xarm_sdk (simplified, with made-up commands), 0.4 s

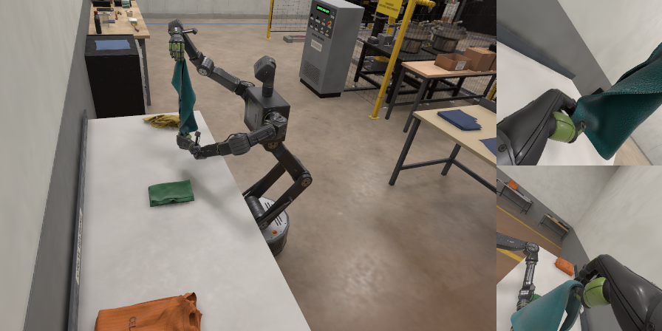R 490 -106 1412, 7 50 -86, 12 85 51, 0, tips 16 43 122, 21 58 125, 4 58 124, -12 54 122, -28 56 109. L 492 -43 1004, -31 -95 -7, -95 32 -1, 1, tips 15 -41 123, 21 -57 125, 4 -57 124, -12 -52 122, -27 -55 109. Base. Camera 802 1637 2001, -32 -75 -58, -94 34 8
right.set_servo_cartesian([489.7, -105.7, 1412.0, 149.6, -0.3, 171.9])
right.set_gripper_position(0)
right.move_thumb(15.8, 43.4, 121.9)
right.move_index(21.2, 58.1, 125.3)
right.move_middle(3.8, 58.0, 124.5)
right.move_ring(-12.4, 53.8, 121.7)
right.move_little(-27.7, 55.8, 109.0)
left.set_servo_cartesian([491.8, -43.2, 1004.4, -169.7, -86.1, -118.7])
left.set_gripper_position(6)
left.move_thumb(15.5, -41.4, 122.7)
left.move_index(21.1, -57.3, 124.8)
left.move_middle(3.7, -56.9, 124.5)
left.move_ring(-12.4, -52.5, 121.9)
left.move_little(-27.2, -54.9, 108.7)
base.move(0.0, 0.0, 0.0)

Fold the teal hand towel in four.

right.set_servo_cartesian([493.2, -140.8, 1390.0, 149.7, -0.3, 164.4])
right.move_thumb(16.7, 53.0, 118.0)
right.move_index(20.6, 49.8, 122.3)
right.move_middle(4.1, 56.1, 123.1)
right.move_ring(-12.4, 53.7, 121.7)
right.move_little(-27.6, 55.8, 109.0)
left.set_servo_cartesian([493.2, -13.7, 1029.1, -164.2, -78.2, -120.8])
left.set_gripper_position(1)
left.move_thumb(17.4, -58.7, 114.9)
left.move_index(20.1, -46.7, 120.7)
left.move_middle(4.1, -52.2, 122.5)
left.move_ring(-12.4, -52.9, 122.0)
left.move_little(-27.1, -54.9, 108.7)
base.move(0.1, -0.2, 0.0)
